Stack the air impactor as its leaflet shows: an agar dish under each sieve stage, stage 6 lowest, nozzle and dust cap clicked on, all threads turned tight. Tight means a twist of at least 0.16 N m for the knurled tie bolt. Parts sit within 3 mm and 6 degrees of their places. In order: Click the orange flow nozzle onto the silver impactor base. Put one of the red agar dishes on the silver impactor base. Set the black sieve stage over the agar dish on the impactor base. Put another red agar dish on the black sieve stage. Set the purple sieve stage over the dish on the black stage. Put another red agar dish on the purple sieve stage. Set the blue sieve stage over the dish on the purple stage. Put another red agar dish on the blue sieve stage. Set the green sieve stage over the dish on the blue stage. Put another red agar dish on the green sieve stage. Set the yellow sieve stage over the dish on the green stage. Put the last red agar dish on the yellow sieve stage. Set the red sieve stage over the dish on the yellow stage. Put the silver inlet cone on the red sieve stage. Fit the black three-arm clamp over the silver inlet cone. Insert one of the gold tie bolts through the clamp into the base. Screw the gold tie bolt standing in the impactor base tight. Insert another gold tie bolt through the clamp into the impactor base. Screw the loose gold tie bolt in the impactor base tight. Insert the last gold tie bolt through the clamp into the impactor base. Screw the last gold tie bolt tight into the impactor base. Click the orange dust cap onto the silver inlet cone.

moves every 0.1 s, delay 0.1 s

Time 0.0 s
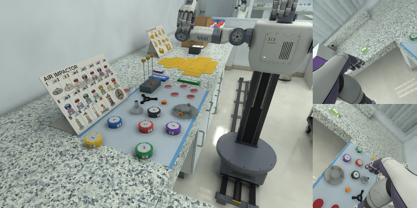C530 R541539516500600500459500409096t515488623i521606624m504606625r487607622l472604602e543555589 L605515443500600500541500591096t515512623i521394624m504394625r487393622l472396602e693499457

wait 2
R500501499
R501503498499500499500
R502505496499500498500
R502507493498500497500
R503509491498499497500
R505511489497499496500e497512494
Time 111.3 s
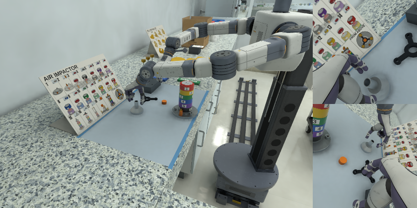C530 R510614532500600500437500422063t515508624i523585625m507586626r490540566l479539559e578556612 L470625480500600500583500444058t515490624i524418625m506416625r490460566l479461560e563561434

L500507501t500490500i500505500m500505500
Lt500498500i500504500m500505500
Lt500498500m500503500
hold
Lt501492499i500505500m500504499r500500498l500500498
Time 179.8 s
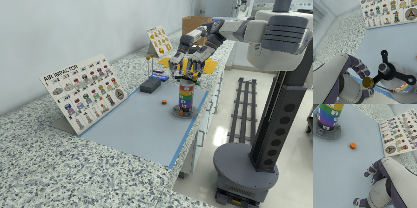C530 R531614550500600500429500430037t515511625i515582625m506544574r490540566l479539560e596557634 L544584465500600500592500539024t515472625i524434626m507432626r490460566l478461559e589526395

Lt500497499m499504499
L501503500t500488496i499506498m499507497r500500498l501500498
L501502500500504500500t501480493i498510496m499510495r500500497
L501502499500522499500t502478492i498511496m500511495l501500497
L501502498500541499500t502478492i498511496m500512495r500500497e536511474
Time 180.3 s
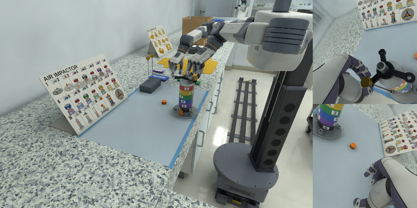C530 R531614550500600499429500430037t515511625i515582625m506544574r490540566l479539560e596557634 L543585466500600500595500532019t516470624i524438625m506434625r490460564l479461558e589527394

L501501498500549500500i498510497r500500497l501500498
L501501498500550500500t500479493l500500498
L500501499501547500500r500500497l500500498
L499501499501544500500
L499501499501543500500m500511496r500499497l500499498
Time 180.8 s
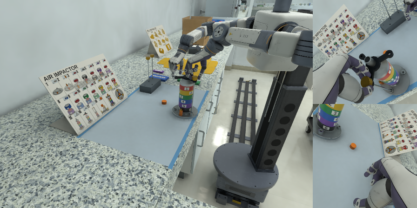C530 R531614550500600499429500430037t515511625i515582625m506544574r490540566l479539560e596557634 L544585465501600499587499451018t517470624i524438625m506435625r490460560l479461554e606533382

L499501499501542500500e502501499
L498501499501541500500
L498502499501544500500t499479493r500499498l500499498e485507506
L498502500501549500500
L498502500501552500500
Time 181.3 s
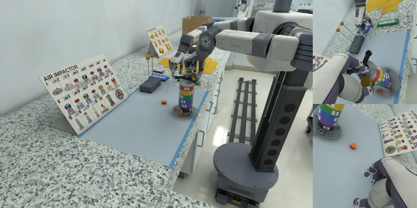C530 R532614550500600500429500430037t515511625i515582625m506544574r490540566l479539560e596557634 L544585465500600500528499404019t517470624i524438625m506435625r490459557l478459552e606535382

L498501500500554500500r499498499l500499500
L497501501500554500500e459500527
L497501502500554499500
L498501502500549499500
L498501502500539499500e474497524
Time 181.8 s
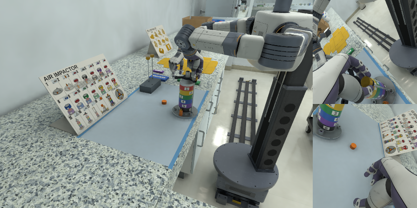C530 R532614550500600500429500430037t515511625i515582625m506544574r490540566l479539560e596557634 L544585464500600500437500422019t517470624i524438625m506435625r489457556l478458551e588537394

L499501503500530500500t497479493
L499501503500528500500e482495519
L499501503500528500500
L499501503499527500500
L499501503499527500500e486497518
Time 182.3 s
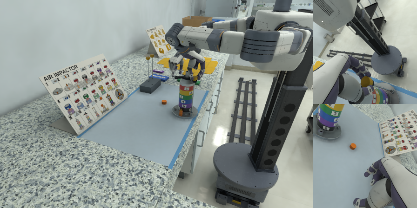C530 R531614550500600500429500430037t515511625i515582625m506544574r490540566l479539560e596556634 L543585464500600500406500466019t517470624i524438625m506435625r489457556l478458551e578535404

L499501503500528499500
L499501503500522499500t494478492m500509497e491492514
L500501502500511500500
L500501502500504500500t491479492i498512496m500508497
hold
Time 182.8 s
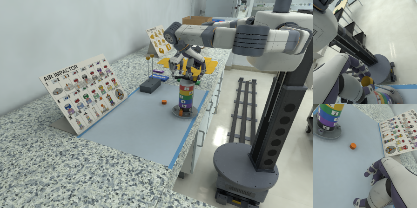C530 R531614550500600500429500430037t515511625i515582625m506544574r490540566l479539560e596557634 L543585465500600500400500499018t521469624i524437626m506436625r489457556l478458551e573533411

Lt490479492
L500500502500500500500t494489497i499506498m500504498
L500499502500498500500t500501500i500500501m500501500
L500497502500494500500t500502500i500498500m500498500
L500494502500490500500t500504500i500496500m500496500
L500494501500482500500t498505500i500494499m500494500r500501502l500501501
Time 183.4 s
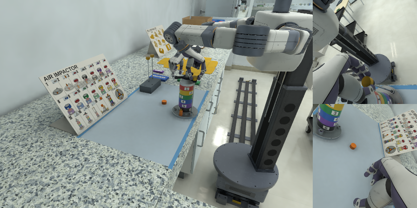C530 R531614550500600500429500430037t515511625i515582625m506544574r490540566l479539560e596557634 L543585465500600500400500494022t521471624i524435626m506435626r489457556l478458551e573533410

L500497500500472500500t495505500i499494499m500496500r501504504l501502505
L500500499500465500500t495503500i500497500r500501505l500501503e517501479
L501500499500462500500m501500500r500501503l501502505
L501499499500470500500i500501500r500499504l500500503
L500500500501485500500t499500500l500500502
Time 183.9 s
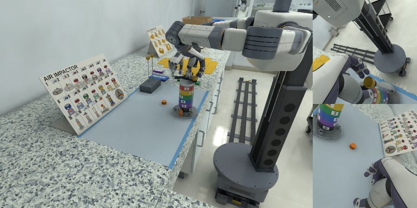C530 R531614550500600499429500430037t515511625i515582625m506544574r490540566l479539560e596557634 L543583465500600499416500446033t516477624i524429626m506430625r490459561l478460555e580533402

Lr500499503l500500502
Lr500500502
L500500500
Lr500501501l501500501
Lr500501501
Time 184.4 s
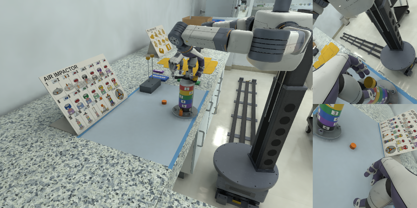C530 R531614550500600500429500430037t515511625i515582625m506544574r490540566l479539560e596557634 L543583465500600500424500435032t515477624i524430625m507430625r490459565l478460559e582534399

L501499499l501501501
hold
L500500499
L500500499
hold
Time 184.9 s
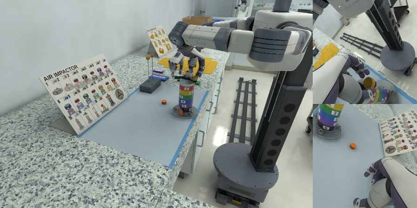C530 R531614550500600500429500430037t515511625i515582625m506544574r490540566l479539560e596557634 L543583465500600500423500436032t515477624i524430625m507430625r490460566l479461560e582534399

L500501500t500494500i500506500m500506500
L499503500500502500500t500497500i500502500m500502500
L499506500500503500500t500488497i499505499m499506498r500500499l500499498
L499506500500503500500t500495500i500505500m500506500r500500501l500499500
L500504500t500502500i500504500m500502500e499496502
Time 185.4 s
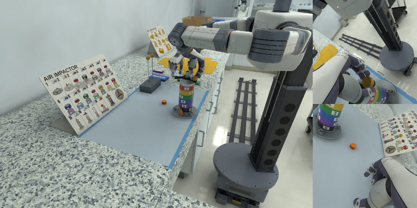C530 R531614550500600500429500430037t515511625i515582625m506544574r490540566l479539560e596557634 L543584464500600500422500438023t515471624i523434625m506434625r490460565l479461559e582535399

Lt501493498i500503499m500503499r500500499l500501500e500496501
Lt502481494i499507497m499507496r500500497l500500497
L499502500500505500500t503472490i498510496m499511495
L500502500500513500500r500500497l501499497
L500502501499522500500i498512496m500513495r500500497l501499498
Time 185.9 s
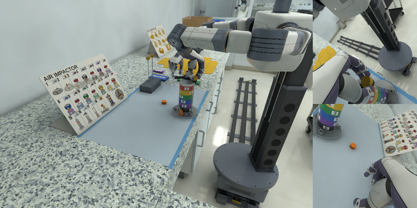C530 R531614550500600500429500430037t515511625i515582625m506544574r490540566l479539560e596557634 L543585464500600500418500442020t515470623i524435625m505435625r490460563l479460557e581534400

L500502501499529500500l501499498
L500502500500533500500r500500497l500500498e484498519
L501501499500532500500t497475490m500510496l500500498
L501501498499521500500t494476491i498514496r500499497l500500498
Lt491476491m501508497l500499498
